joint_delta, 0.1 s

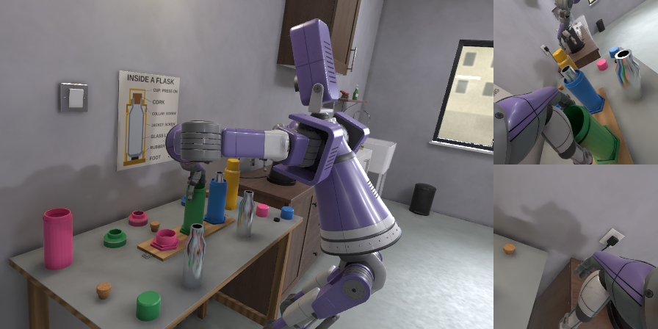R joints 138 81 -124 125 -131 65 -103, 468 -351 173, 1 -1 -100, 93 -36 1, 85, tips 14 -3 124, 24 96 126, 7 97 125, -10 40 66. L joints 124 68 -111 115 107 -45 -36, 437 183 163, 1 2 -100, -30 95 1, 80, tips 15 1 124, 24 -94 126, 6 -94 125, -10 -40 65. Torso joints 433. Base. Camera -246 1052 571, 47 -85 -24, -85 -51 13

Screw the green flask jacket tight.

R497498498498498498502500t500500500i500499500m500500500r500500500 L529525457580275556858499t500500500i500500500m500500500r500500500 T502
